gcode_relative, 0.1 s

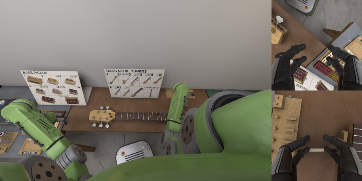R 333 -488 40, -7 -41 -91, -99 16 0, 32, tips 18 -24 146, 18 24 146, -18 27 147, -18 -28 147. L 386 411 139, 0 0 -100, -39 92 0, 55, tips 19 36 147, 18 -36 147, -18 -36 147, -18 35 147. Base. Head -16 57. Camera 99 -19 786, 52 -15 -84, -28 -96 0

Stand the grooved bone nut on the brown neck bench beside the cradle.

T1 G91 G1 X0.5 Y1.6 Z1.0 A-6.2 B0.9 C-0.1 S32.4
T2 G91 G1 X0.0 Y0.0 Z0.0 A0.0 B0.0 C0.0 S55.1
